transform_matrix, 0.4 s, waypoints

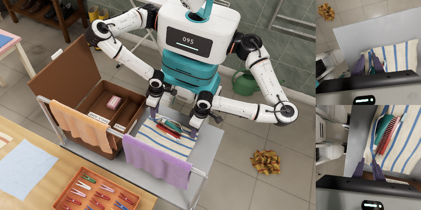R 302 -70 40, 1 -1 -100, 100 8 1, 29. L 318 158 41, 2 0 -100, 100 -9 2, 29. Base. Camera 967 229 1066, -56 -24 -79, -44 90 4
right matrix: -0.081 0.997 0.008 0.302 0.997 0.081 -0.005 -0.070 -0.006 0.007 -1.000 0.040; gripper: 0.029
left matrix: 0.085 0.996 0.016 0.318 0.996 -0.085 -0.002 0.158 0.000 0.016 -1.000 0.041; gripper: 0.029
base: 0.000 0.000 0.000

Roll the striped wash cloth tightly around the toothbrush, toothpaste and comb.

right matrix: -0.066 0.997 0.029 0.294 0.998 0.066 -0.001 -0.070 -0.003 0.029 -1.000 0.043
left matrix: 0.072 0.997 0.032 0.310 0.997 -0.072 -0.003 0.157 -0.001 0.032 -0.999 0.044
